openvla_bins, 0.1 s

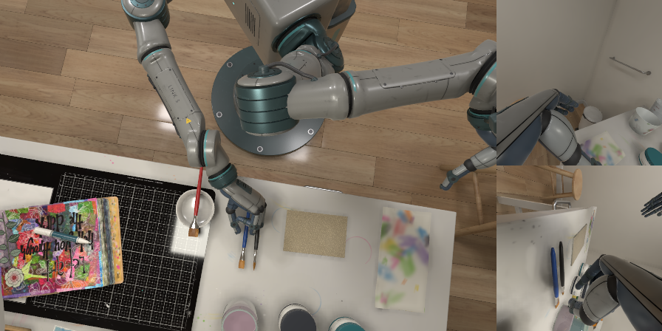R -6 149 853, -11 92 38, 99 12 -2, 5, tips 15 31 122, 16 64 122, 6 37 87, -8 31 78, -18 32 70. L 408 51 653, -28 79 54, -95 -32 -2, 93, tips 15 10 122, 21 -103 119, 4 -105 123, -13 -106 119, -28 -102 98. Camera 918, 0 -14 -99

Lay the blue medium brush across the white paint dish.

128 131 134 128 128 131 13 128 128 128 128 128 128 128 128 128 128 128 128 128 128 128 128 128 128 128 128 128 255 128 128 128 128 128 128 128 128 128 128 128 128 128 128 128
